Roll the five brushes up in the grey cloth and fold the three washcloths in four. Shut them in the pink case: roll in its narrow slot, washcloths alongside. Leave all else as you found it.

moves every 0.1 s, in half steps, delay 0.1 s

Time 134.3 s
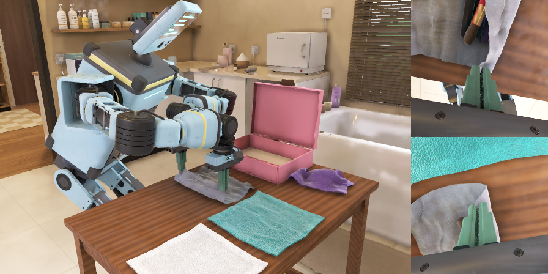C518 R511627506500600500428500431002e453562456 L474627549500600500428500431002e517579612

R510488492 L502488504
R514490500 L509490508
R518492510499500502500 L514494512499500502500
R519496515498500503500 L515498513496500502500
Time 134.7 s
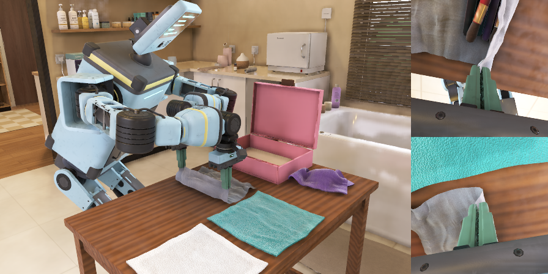C518 R513625505500600500428500431002e454561456 L475625550500600500428500431002e518578613

R519502515495500504500 L514500515495500504500
R516504516494500505500 L514504515495500507500
R513506514494500505500 L514506512495500507500
R512508511495500504500 L512508511495500504500
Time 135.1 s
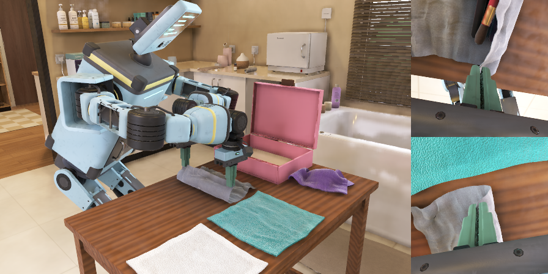C518 R517626509496600496428495431002e460561461 L478626553496600496428495431002e520579619

R510508507498500503500 L509506508496500502500
R508506506498500503500 L505506506498500503500
hold
hold
